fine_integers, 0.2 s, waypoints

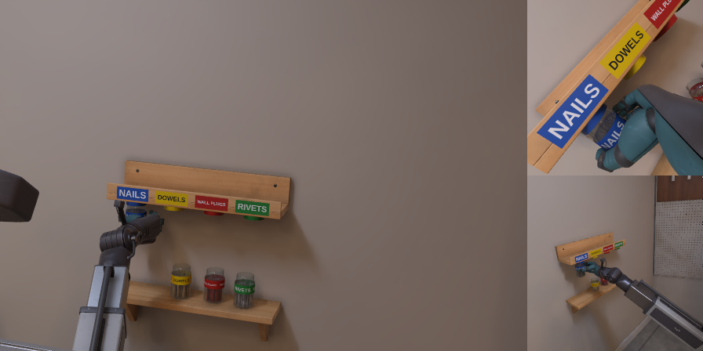R 747 186 1127, 77 64 -1, 64 -77 0, 67, tips 15 6 122, 21 88 123, 4 88 123, -12 89 119, -28 89 104. Base. Camera -980 -524 1588, 96 20 -17, 22 -97 7
74744,18576,112662,-18233,-6655,-18148,6659,1477,634,12209,2117,8796,12295,380,8789,12267,-1205,8862,11919,-2755,8887,10397,0,0,0

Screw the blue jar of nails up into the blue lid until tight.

74816,18632,112669,-19930,-4170,-19954,6650,1485,671,12213,2110,8762,12290,362,8812,12269,-1201,8871,11912,-2755,8738,10499,12,-4,0
